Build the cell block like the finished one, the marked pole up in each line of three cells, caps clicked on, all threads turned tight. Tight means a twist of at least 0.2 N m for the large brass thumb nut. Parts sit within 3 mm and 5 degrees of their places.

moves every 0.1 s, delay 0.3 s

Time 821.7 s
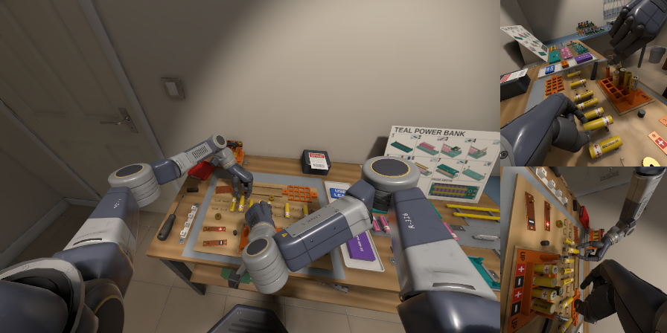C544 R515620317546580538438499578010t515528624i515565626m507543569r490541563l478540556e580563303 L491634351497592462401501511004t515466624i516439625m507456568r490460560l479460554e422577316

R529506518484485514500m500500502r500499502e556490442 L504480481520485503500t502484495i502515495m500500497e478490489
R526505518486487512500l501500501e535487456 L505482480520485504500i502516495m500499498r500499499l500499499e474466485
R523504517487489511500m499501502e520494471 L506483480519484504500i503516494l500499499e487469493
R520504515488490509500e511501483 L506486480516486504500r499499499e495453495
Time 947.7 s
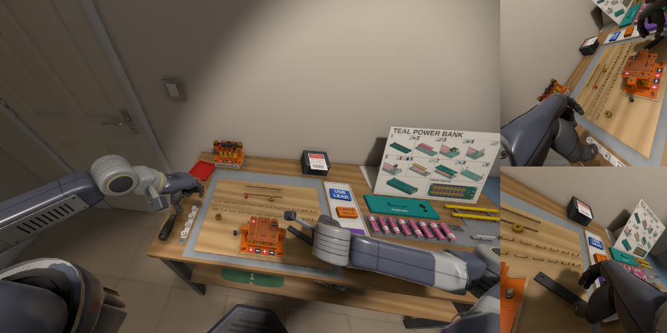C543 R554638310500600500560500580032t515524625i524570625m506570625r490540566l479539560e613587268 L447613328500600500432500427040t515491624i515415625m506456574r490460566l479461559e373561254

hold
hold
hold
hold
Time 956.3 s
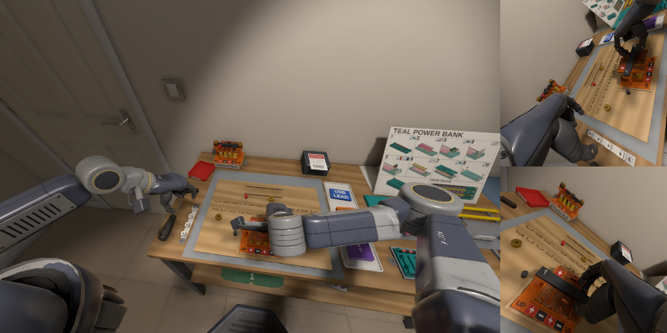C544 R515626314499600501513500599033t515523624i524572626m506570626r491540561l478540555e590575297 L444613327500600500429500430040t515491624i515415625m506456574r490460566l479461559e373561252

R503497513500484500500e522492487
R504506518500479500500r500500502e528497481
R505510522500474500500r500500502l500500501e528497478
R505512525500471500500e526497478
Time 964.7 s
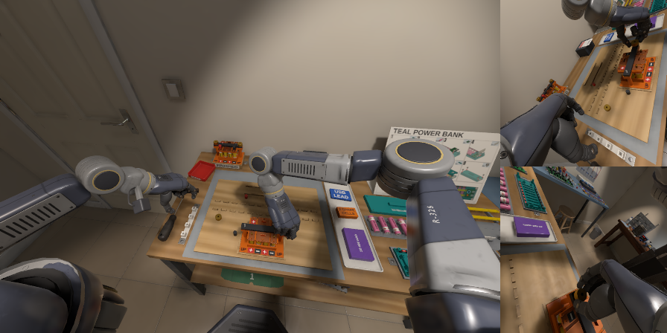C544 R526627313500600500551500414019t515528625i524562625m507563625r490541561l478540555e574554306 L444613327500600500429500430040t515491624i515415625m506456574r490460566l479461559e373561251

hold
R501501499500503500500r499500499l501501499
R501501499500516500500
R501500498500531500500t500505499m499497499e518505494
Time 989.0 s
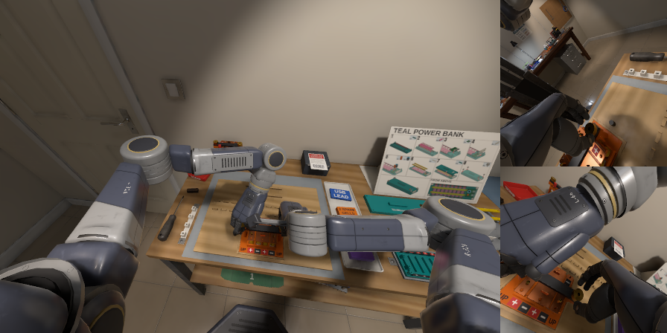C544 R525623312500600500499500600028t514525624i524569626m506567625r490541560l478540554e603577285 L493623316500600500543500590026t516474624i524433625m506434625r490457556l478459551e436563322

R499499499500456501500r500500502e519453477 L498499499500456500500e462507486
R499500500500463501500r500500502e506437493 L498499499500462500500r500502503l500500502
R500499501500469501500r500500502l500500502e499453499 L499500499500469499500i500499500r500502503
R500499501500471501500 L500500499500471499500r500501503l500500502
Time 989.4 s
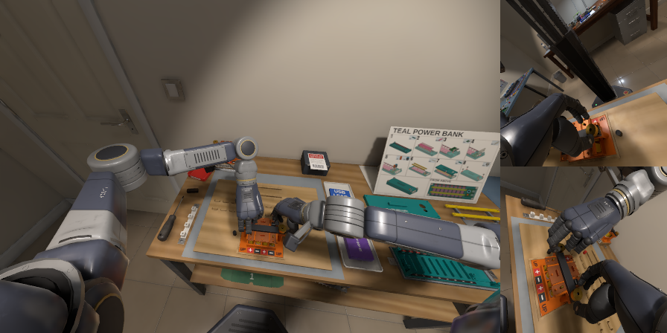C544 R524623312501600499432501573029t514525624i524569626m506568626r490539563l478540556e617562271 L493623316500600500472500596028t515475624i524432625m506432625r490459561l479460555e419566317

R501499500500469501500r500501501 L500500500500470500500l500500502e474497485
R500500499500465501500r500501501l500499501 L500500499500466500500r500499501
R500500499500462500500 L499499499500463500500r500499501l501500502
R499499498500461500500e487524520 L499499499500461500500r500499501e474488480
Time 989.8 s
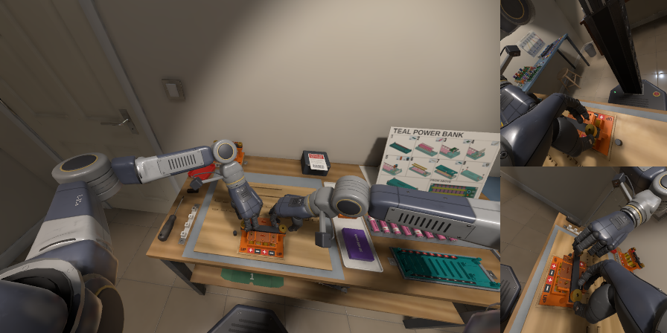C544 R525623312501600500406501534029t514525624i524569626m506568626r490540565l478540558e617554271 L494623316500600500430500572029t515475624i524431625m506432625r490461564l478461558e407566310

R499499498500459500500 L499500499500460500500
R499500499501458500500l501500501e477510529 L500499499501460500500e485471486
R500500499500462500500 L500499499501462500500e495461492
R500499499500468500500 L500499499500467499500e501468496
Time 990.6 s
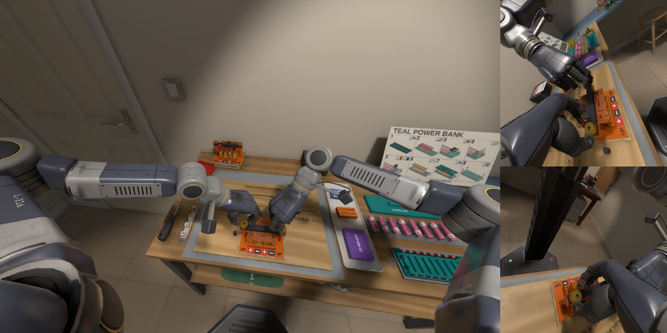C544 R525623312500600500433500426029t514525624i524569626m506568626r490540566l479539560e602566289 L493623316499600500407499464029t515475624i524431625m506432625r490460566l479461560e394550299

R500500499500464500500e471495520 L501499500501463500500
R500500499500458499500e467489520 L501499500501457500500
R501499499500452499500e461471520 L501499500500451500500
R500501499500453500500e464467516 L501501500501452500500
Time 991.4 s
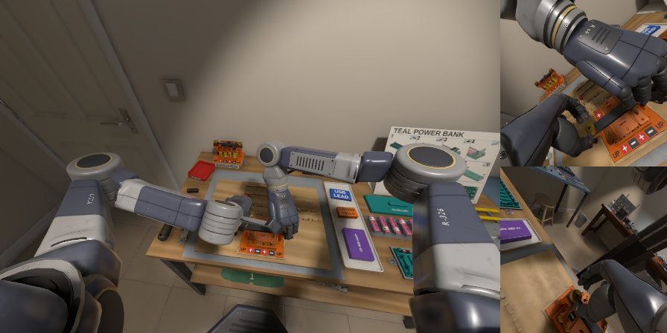C544 R525623312500600500542500409029t514525624i524569626m506568626r490540566l479539560e576553305 L493623316501600500497500400029t515475624i524431625m506432625r490460566l479461560e419571316

R500506499 L500506500e501500500
R500503499 L500503499
hold
hold
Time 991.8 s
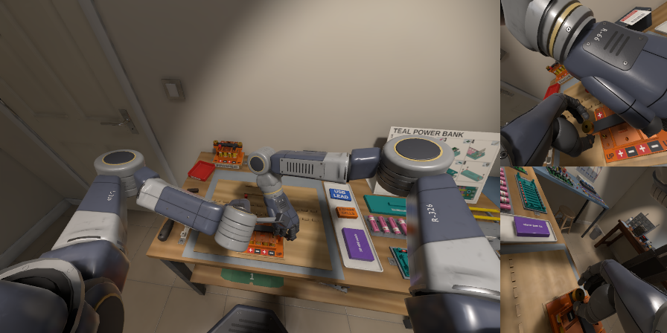C544 R525627312500600500551500414029t514525624i524569626m506568626r490540566l479539560e573553306 L494627316501600500508500400029t515475624i524431625m506432625r490460566l479461560e424570318

hold
Re502508500
Re505520500
Re506526499
Re505528498
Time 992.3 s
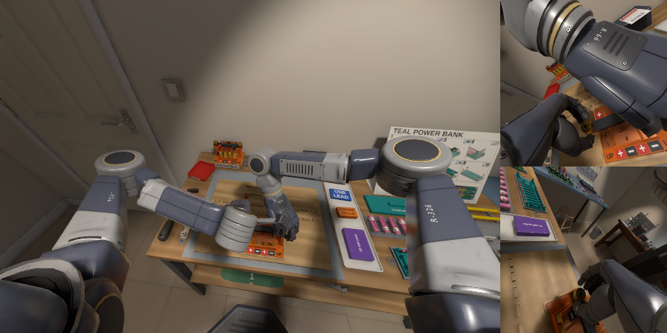C544 R525627312500600500551500414029t514525624i524569626m506568626r490540566l479539560e573554306 L493627316500600500507500400029t515475624i524431625m506432625r490460566l479461560e424570318

Rt501505500i500494500m500494500e503523498 L500500499t500495500i500504500m501504500
R500501499501500500500 L500500500500500501500
Rt500505500e498497501 L499502500t500495500i500504500m500504500
Rt501505499i499498499m500498499r500500499l500500499 Lt500499500i499500500m499500500
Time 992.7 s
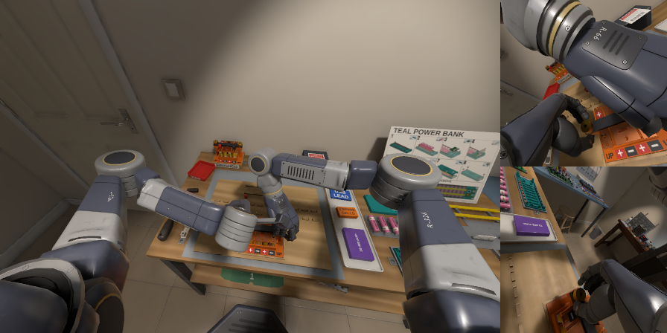C544 R525627312500600500551500414026t515526624i524567626m506567626r490540566l479539560e576565305 L493627316500600500507500400027t515474624i524432625m506432625r490460566l479461560e423570318

R500500499500508500500t501510497i499496498m500496498r500500497l500500497 L500500499500508499500t501489497i499504499m499504498r500500499l500500499
R500500498500525500500t501511497 L500499499500524499500t502480493i499508497m500508496r500500497l500500497e471486489
R500500498500539500500t501511497i499494499m500495498r500500497l501500497 L500499499500537500500t501485495i499507498m500507498e457477482
R500499498500546501500t502513497i499494499m500495498r500500497e530509486 L500499499501544500500t500485495i499507498m500507498r500500497l501500497e451472475
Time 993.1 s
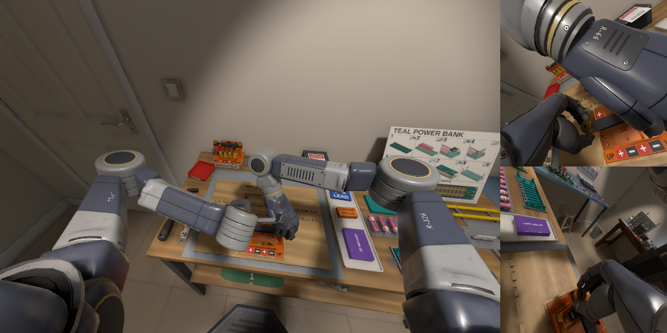C544 R525627312500600500546500411018t515530624i524563625m506563625r490540565l479539559e576565305 L493627316500600500502500400020t515470624i523435625m506436625r490460566l479461559e422569317

R500499498500549501500r500500497l501500498 L500499499501545500500t500483494i499508498m500508497r500500497
R501500499500550501500t502511497r500500497l500500498e537509477 L500499499500544500500t500481494l500500498e468464474
R501500498500547500500t502509498i499496499m499497499r500500497l500500498 L501499499499539499500t500482494r500500497l500500498
R500499498500541500500t501507498i499497499m499498499l500500498e530506476 L501499498500532499500t501484494l500500498
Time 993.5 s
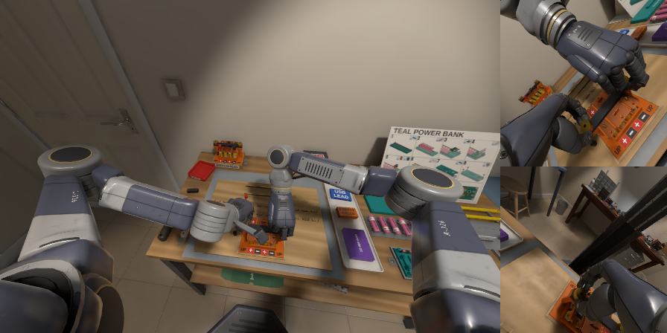C544 R525627312500600500481500402017t515530624i524562625m507562625r490540561l479540555e589569298 L493627316499600500444500417017t516468624i523436625m506437624r490460562l479460556e403558308

R500499499500536501500t502506498i500498499r500501498l500501498 L500499498500527499500t501485495i499507498m500507497r500499497l500499498e499478493
R501500498500534501500t502505499m500499500 L500499499500526500500t501487495i499506498l500499498e496493495
R500500498500534500500r499502500 L500499499500525500500t500492498i499503499m500504499l500499498e497503498
R500499498500533500500t502509498i499496499m500497499r499502500l500501500 L501499499500525500500t500493498r499499499e492522499
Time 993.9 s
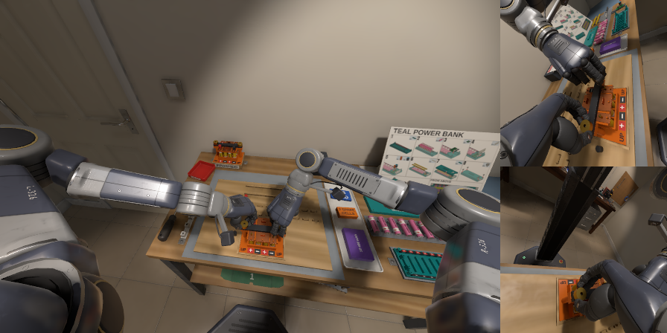C544 R524627312500600500425500434018t514530624i524563625m506562625r490540558l479540553e603571287 L493628316499600500410499456016t515468624i524436625m506436624r490460559l479460553e398544302

R500500498500535500500r500501499l500501499e519493477 L501499498500528500500t500492498l500499499e489549499
R500500499500539500500i499496499r500501498 L500499498500534499500t500490497r500499499
R500500499500540500500 L500499498500539499500t500487496i500505499m500505498r500499499
R500500498500538500500e512477485 L501499497500542500500m500506498r500499499
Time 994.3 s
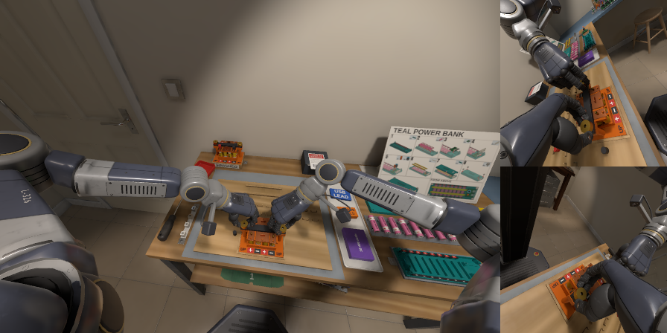C544 R524627312500600500402500481017t514530624i524562625m506562625r490542558l478541552e612570277 L493627316499600500400499494018t516469624i523436625m506437624r490459557l478459551e395553301

R501500498500536500500 L501499497500544501500t500486496i499507499m500507498
R500500498500533500500e500472501 L500499498500544501500t501485495i499506498m500508497e532508524
R500500498500532500500 L500499497500543500500t501486496m500507498r500499500
R500500498500532500500 L500499497500544500500t501488497i499504499m500506498e538501522
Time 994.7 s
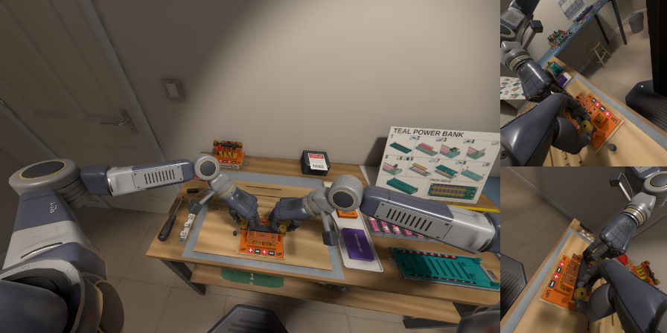C544 R525627312500600500408500539017t514530624i524563625m506562625r490543556l478542551e618561270 L493628316500600500416500554017t515469624i524437625m506437625r490458556l478458551e402567306

R500500498500534500500t503507498 L500499498500545501500i499503499m500505498e543495522
R500500498500538500500 L500499498501548501500t501489496m500504498e545488520
R499499499500542500500 L499499498501550501500t500490497i500502499e547487517
R499499499500545499500 L499499498501550501500i500502500m500503499
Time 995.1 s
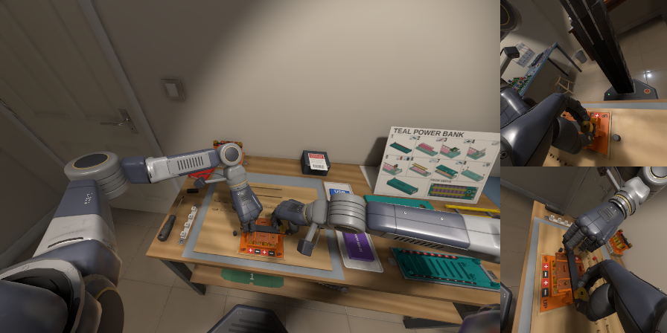C544 R525627312500600500437500578017t514531624i524563625m506562625r490543556l478542551e617562271 L493628316501600500468500595017t515469624i523437625m506437625r490457556l478458551e418567316

R499500499500546499500t503509498i499494499m500496499 L499499498500549501500t500488497e541484509
R499500499500544499500 L499499498500546501500t500486496i499504499m500504498
R500499499500538499500e459516530 L499499498501539500500t499487496e528484503
R500499498500522499500t503509498i499496499m500498499 L498499498501522500500t499489497i499503499
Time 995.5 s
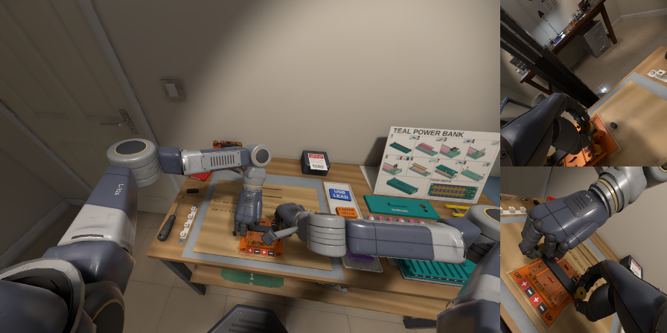C544 R524627312499600500498500600017t515530624i524563625m506562625r490543556l478542551e604577284 L493627316500600499542500591018t516470624i524437625m506437625r490457556l478458551e436562321

Rt502507499i499497499 Lm500503499
Rt502505499m500499500r500500501l500500501
Rt502504499i499497499r500499502l500499502 Li500502499
Rt502503499i500498499m501500500r500499503l501499503 Lt498489497
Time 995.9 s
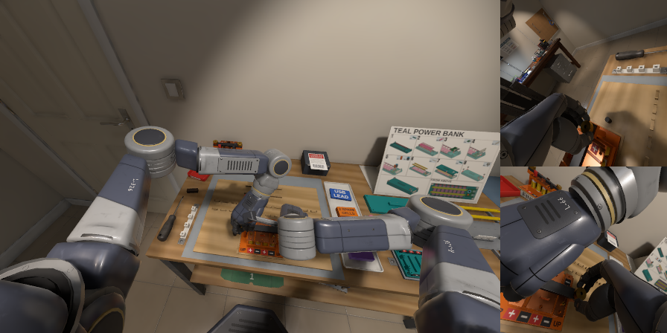C544 R524627312499600501533499594017t515530624i524563626m506562625r490543556l478542551e593581292 L493627316500600499571500570018t516470624i523437625m506438624r490457556l478458551e444557322

R499500499t501502500r500499503l501499503 Le499508501
Rr500499503l501499503 Le498516500
Rm500499500 L498499498501500500500t499490498m500503499e496518499
Rt500502499i500499500m499500500r500500499l500500499 Lt500496499i500501500m500501500e498511500
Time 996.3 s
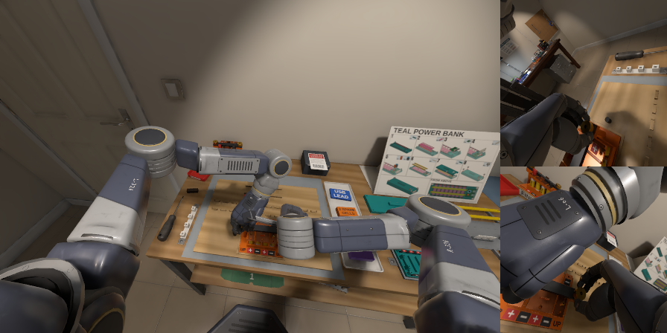C544 R524627312500600501533500594019t515529624i524563625m507562625r490541560l479540554e593581292 L493627316500600499571500570018t516470624i524437625m506437625r490457556l478458551e443559322

Rt500500499i500501500m500501500e501499501 Lt500501500i500499500m500499500
R500496499t500498500i500502500m500502500 L499497499t500502500i500497500m500497500
R499493499500499500500t500497500i500504500m500503500e502487502 L499494499501498500500t500502499i500496500m500496500
R499492499499488500500t501496500i500504500m500504500e513482496 L499493499501487500500m500496500
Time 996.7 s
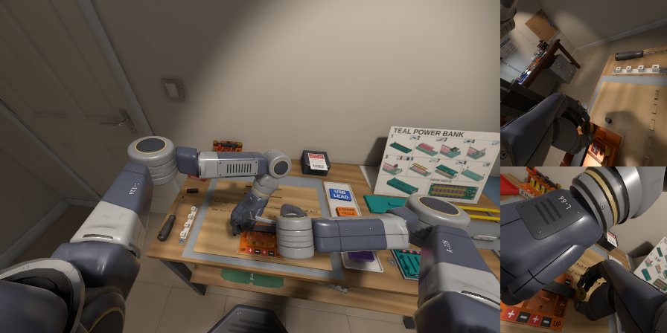C544 R524627312500600501533500594020t515529624i524564625m506563625r490541560l479540554e593580293 L493626316500600499571500570020t516472625i524437625m506438625r490457556l478458551e442563322

R500491499500473500500t500497500i500503500m500505500r500500502l500500502e529480482 L499491499501473500500t500501500i500499500m500498500
R501493499500460500500t500499500m500503500r500500503l501499502e542477467 L500492499501460500500t500502500m500498500r500501502l500501501
R500495499500451500500r500501503l501499503e546474456 L500495499500452500500t499501500i500499500r500500504l501503503
R500497498500452500500r500500502l501499503e540474456 L500498499500452500500r500501504l501502505
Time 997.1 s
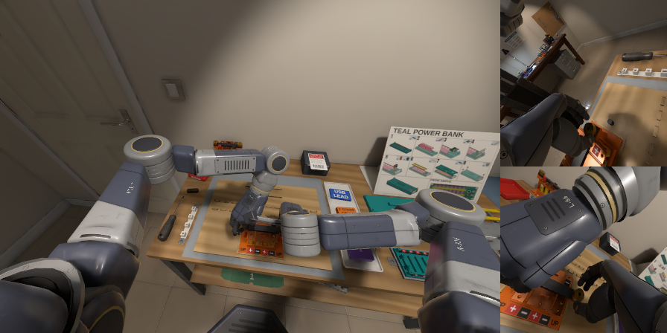C544 R524624312500600500505500600029t515525624i524568625m506568625r490541561l478540555e599574290 L493624316500600500548500588026t516474624i524433625m506433625r490457556l478458551e439563322

R500498499500456500500r500500502l500500502 L499499499500457500500i500498501l500501503
R499499499500459501500l500500502 L498499499500460499500r500503504l500500502
R499499500500464501500r500500502 L499500500500464499500r500502504l500500502
R500499501500467501500 L499500500500467500500r500501505e471501486
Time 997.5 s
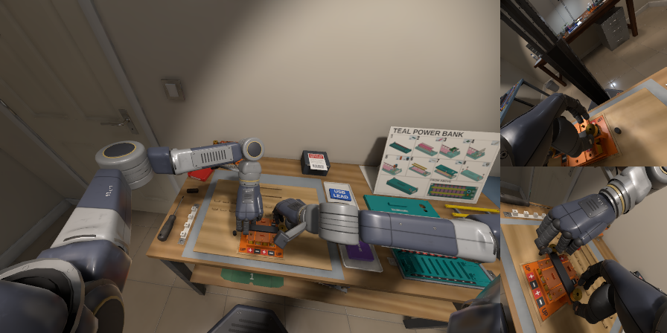C544 R525623312501600500445501583029t515525624i524568625m506569625r490541564l479539558e615562274 L493623316499600500488500599028t515475624i524432625m506432625r490458560l479461555e423566318

R500500501500468501500r500499501 L499499499500468500500r500500502l500500502
R500500500500467501500e500522502 L500499499500467500500r500500502
R499499499500464500500e495544506 L500500499500464500500m500499501l501500502e472498482
R499499498500461500500 L499500499500462500500
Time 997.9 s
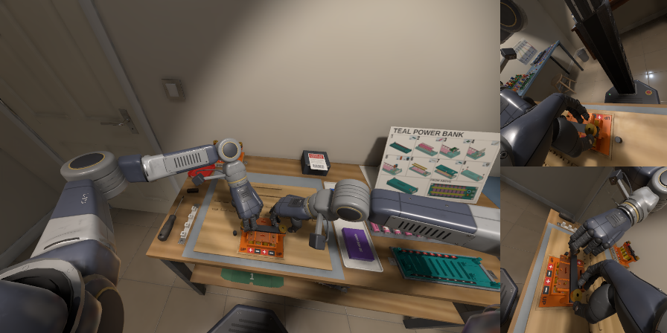C544 R525623313501600500410501544029t515525624i524568625m506569625r490541566l479539559e617556270 L493623316500600500438500579029t515475624i524431626m506432625r490460565l478461557e409567312

R500500498500460500500 L499499499501461500500e475489480
R500500499500459500500 L499499498501460500500e478480482
R499500499501459500500 L500500499500460499500
R499499499501463500500 L500500499500463499500e493469492
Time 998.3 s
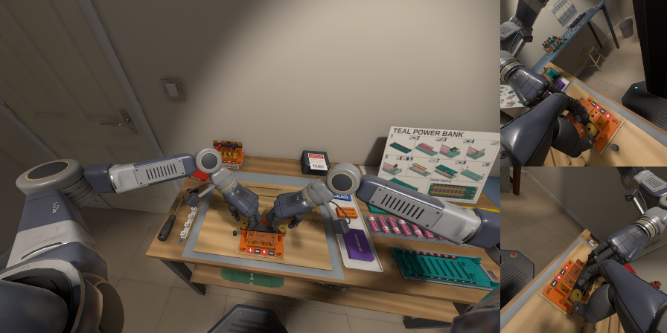C544 R525623312500600500401500488029t515525624i524568625m506569625r490540566l479539559e613570275 L493623316499600500405499532029t515475624i524431626m506431626r490460567l479461559e397565303

R500499499500467500500 L500499499500467500500e498473497
R501500499500469499500 L501499498500469500500
R500500499500469499500e477492522 L501499498500469499500e503504503
R500500500500468500500e475488522 L500500499500467500500
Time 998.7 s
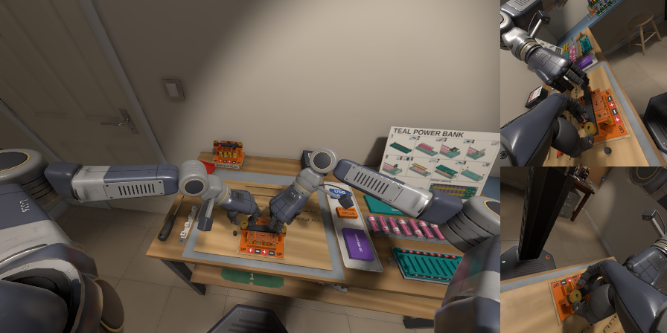C544 R525623312499600500423500436029t515525624i524568625m506569625r490540566l479539559e604572287 L493623316499600500403499477029t515475624i524431626m506431626r490460567l479461559e393552299

R500500500500466500500 L500500500500464500500
R500500499501462500500e471490520 L501499500501462499500
R500499499501456500500e465477522 L501499500501455500500
R500500499500451499500e462463520 L501499500500450500500
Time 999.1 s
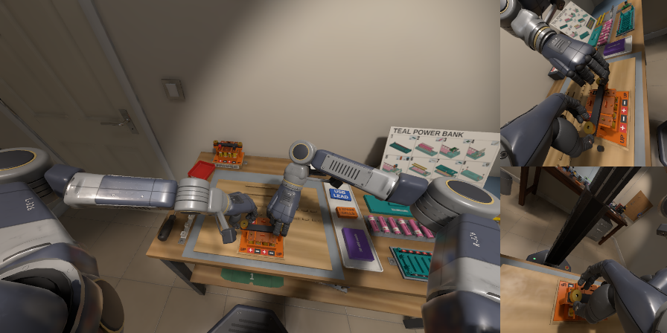C544 R525623312500600500464500407029t515525624i524568625m506569625r490540566l479539559e593568296 L493623316499600500426499433029t515475624i524431626m506431626r490460567l479461559e396558302

R500501499500454500500e464466515 L501501500500453500500
R501503499500461500500e471474509 L501504499500460501500e552515523
R501506498500477500500 L501507498500476502500e534504514
R500507499 L500508498e514496505
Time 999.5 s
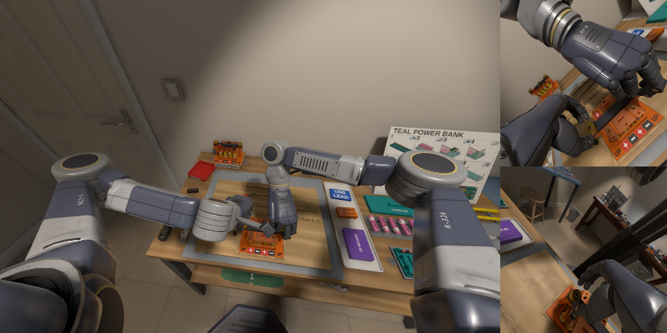C544 R525624312500600500532500405029t515525624i524568625m506569625r490540566l479539559e578556304 L493624316501600500487500401029t515475624i524431626m506431626r490460567l479461559e415569314

R500508499 L500507499500499501500e502495502
R500505499 L500505499
R500502499 L500502499
hold
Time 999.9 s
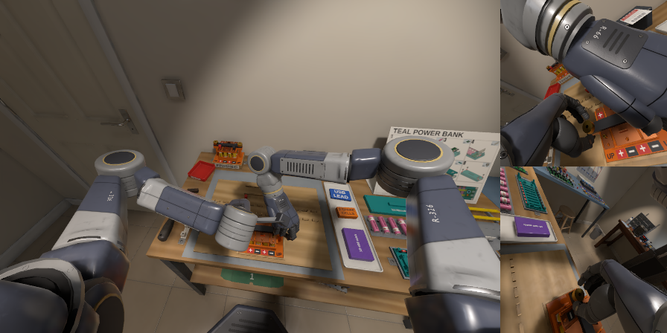C544 R525626312500600500551500414029t515525624i524568625m506569625r490540566l479539559e573553306 L493627316500600500508500400029t515475624i524431626m506431626r490460567l479461559e424569318

R500500498
hold
hold
hold
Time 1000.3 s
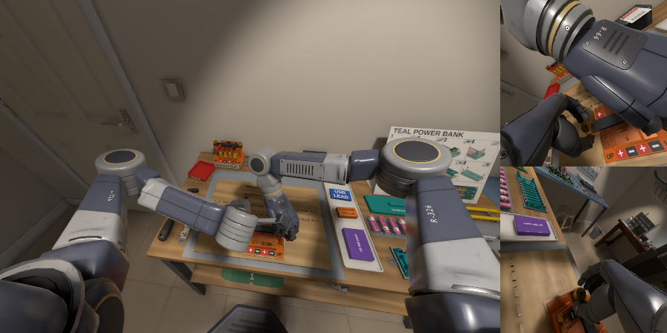C544 R525627312500600500551500414029t515525624i524568625m506569625r490540566l479539559e573554306 L493627316500600500508500400029t515475624i524431626m506431626r490460567l479461559e424569318

Le498508498
Le497520495
Le496527493
Le496528492
Le497528491
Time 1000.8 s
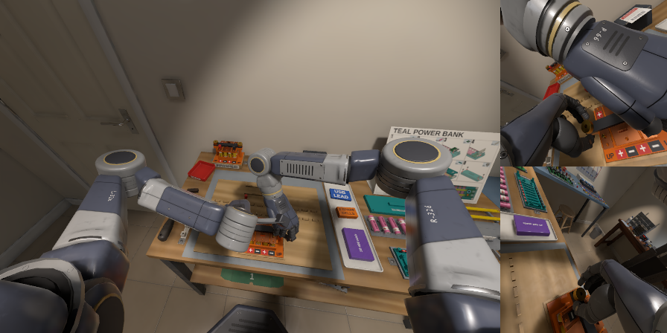C544 R525627312500600500551500414029t515525624i524568625m506569625r490540566l479539559e573554306 L493627316500600500508500400029t515475624i524431626m506431626r490460567l479461559e423573317

Re500505500 Le498521492
Re503515500
Re505524499 Le500502499
Re505529498
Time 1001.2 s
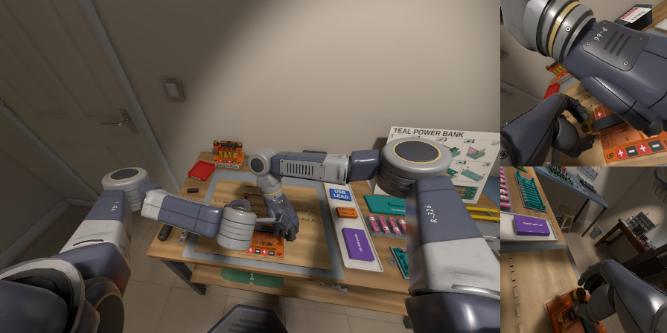C544 R525627312500600500551500414029t515525624i524568625m506569625r490540566l479539559e574555306 L493627316500600500508500400029t515475624i524431626m506431626r490460567l479461559e422585314

Rt500505500i500495500m500495500e503523498 Lt500496501i500505500m500506500
R500500499 L500501500e499494502
R500500499t500505500i500495500m500495500 Lt500495500i500505500e499490503
Rt500504499i499498500m500498499 Lt500495499i500503499m500503499r500500499e499490503
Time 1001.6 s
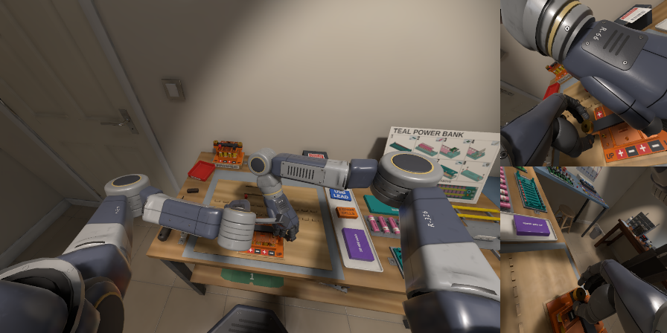C544 R525627312500600500551500414028t515525624i524568625m506569625r490540566l479539559e576565305 L493627316500600500508500400029t515475624i524431626m506431626r490460567l479461559e422585313

R500500499500505500500t501511497i499496499m500496498r500500498l500501498 L500500499500505500500t500498500i500502500m500501500
R500500499500521500500t501515495i499494497m500494497r500500497l501500497e510502496 L500500499500521500500t500498500e474483494
R500500498500537500500t501513496i499494498l501500497 L500499499500536500500m501501500e455481484
R500500498500545500500t502513496i499493498m499494498r500500497l501500498 L499499499500543500500t499497499m501501499
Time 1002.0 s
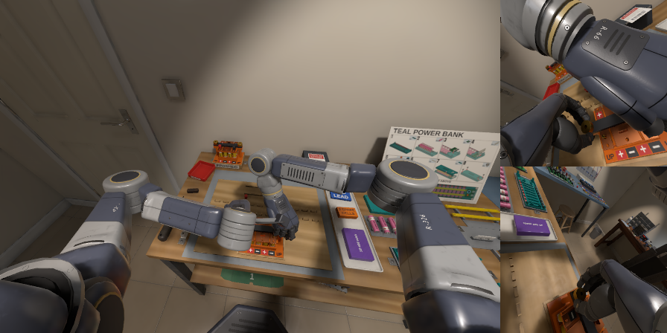C544 R525627312500600500550500413019t515529624i524564626m506564625r490540566l479539559e576566305 L493628316500600500507500400019t515470625i524436625m506437626r490460566l479461559e421582314

R500499498500548500500t503514496i499492498m499493498r500500497l500500498e533508483 L499499498500545500500
R500499498500550500500i499493498m500494498l500500498 L500499498500544499500t498496499i500502499
R500500498500549501500t502509498i499495499m500497499r500500497l500500498e539509473 L501500498500541499500t499497499
R501499498501547501500t501508498i499496499m500498499l500501498 L500500498500538499500
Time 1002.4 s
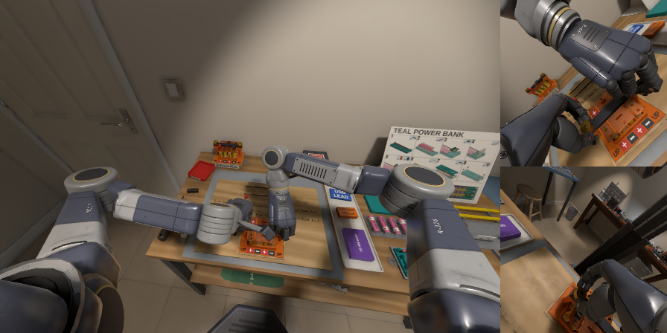C544 R525627312500600500495500400017t514531624i524563625m506562624r491540562l479539556e588569299 L493627316499600500454499411019t516471625i524436626m507437625r490460566l479461559e401571305

R501499499500545500500t501509498r500501497l500501498e533506470 L500499498499535500500i499504499
R500500499500543500500i499495499l500501498 L500499498500532500500m499502500
R500500499500541500500t502508498i499496499r499501498e526500471 L500499499500530499500i499505499
R500499499500540500500t502506499m500498500r499501499l500501499 L500499499500531499500e498526501
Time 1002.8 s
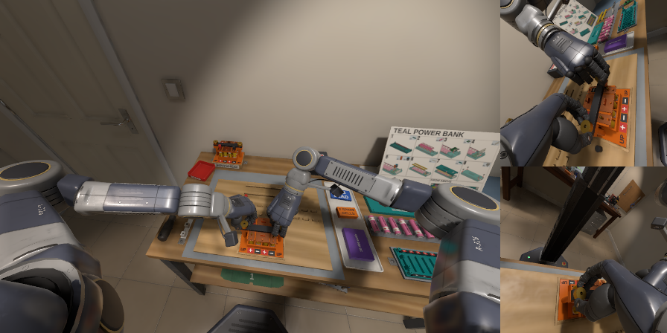C544 R525627312500600500428500430017t514530624i524563625m506562625r491540559l479540553e604572287 L493628316499600500411499454019t514469624i524435626m507436625r490460566l479461559e394556300

R500500499500541500500r499502500 L500499498500534499500t501497499
R499500499500541500500t502507498r500502500e518486477 L500499498499538500500i499505498
R500500499501539500500 L500499498500542500500m501501499
R500500499501536500500t502504499i499498499m500499500l500500501e508475491 L500499498500544500500t501497500i499505498
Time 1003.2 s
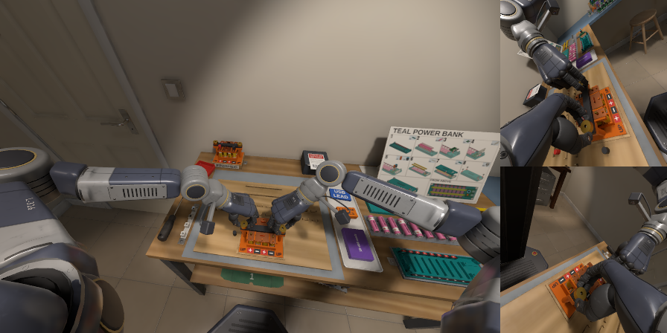C544 R525627313500600500401500487017t514530624i524563625m506563625r490541557l478541551e614571274 L493628317500600501400500499018t514470624i524436626m506437625r490460566l479461559e394562300

R500500499500533500500r500499501l500500502e502476499 L499500499500543500500t501496500
R500500499499532500500t502504499i499497499r500499502 L499500499500543500500t501495499i500501500m500503499
R499500498500532501500t502505499i499496499m500498499 L500499499501544500500t500492497m500505498r500499498l500500498e539499523
R499500499500534501500t502507499i499495499 L500500499501545501500t499494498m500504499r500500497
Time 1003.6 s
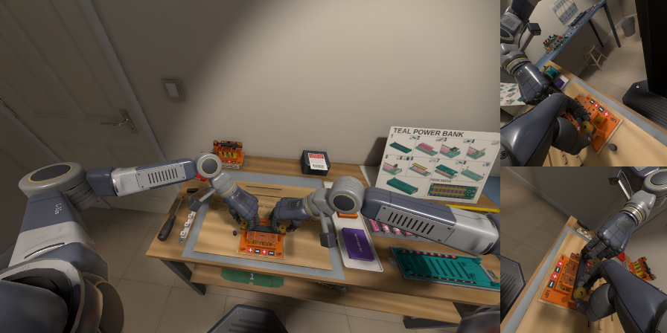C544 R525627312501600501410500543018t515530624i524564625m506563625r490543557l478541552e618560270 L493627316500600500419500559019t515471625i523438625m506437625r490460566l479461559e405569309

R499500499500537500500t503508498m500497499r500500499l501500499 L500500499500547501500r500500497l500500497e543487520
R499499499500541500500t503509498i499495499r500501498 L500499499500549500500t498492498i500502500r500500497
R499499500500545500500m500497499l500500498 L500499499501550500500r500500497l501499498e543488513
R499500500500546499500t502508498r500501498 L500499498501549500500r500500497l501499498e544478511
